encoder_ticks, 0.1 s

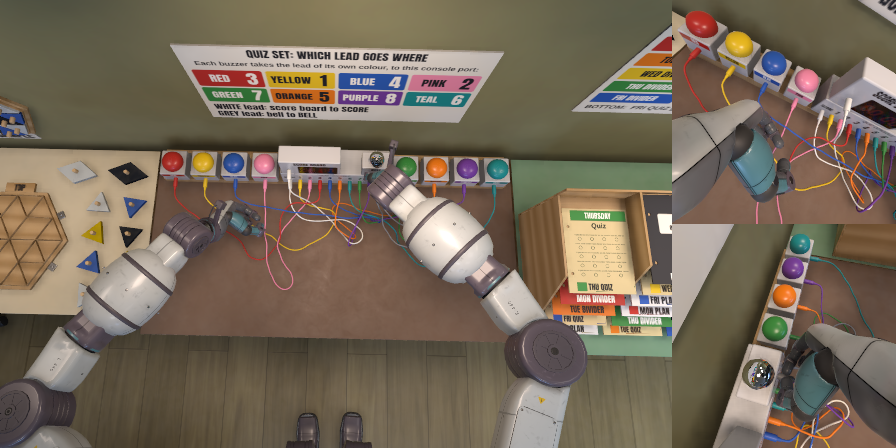R joints 106 27 -98 69 74 -69 153, 937 -109 130, 39 53 -76, -4 -81 -59, 0, tips 24 47 133, 28 72 136, 9 56 78. L joints 93 52 -86 88 85 -50 88, 802 207 107, -9 -76 -64, -68 -42 60, 10, tips 24 -36 133, 26 -80 135, 9 -55 93. Torso joints 492. Base. Camera 558 -4 1236, 22 0 -98, 2 -100 1
3249,2350,934,2832,2888,1259,3785,0,24,47,133,28,72,136,9,56,78,3103,2642,1072,3050,3019,1477,3050,10,24,-36,133,26,-80,135,9,-55,93,492,0,0,2048

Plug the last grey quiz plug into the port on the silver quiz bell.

3249,2353,936,2839,2885,1260,3787,0,30,66,122,31,51,123,9,56,78,3103,2641,1072,3049,3020,1477,3049,11,24,-36,133,25,-80,136,9,-55,93,492,0,0,2048
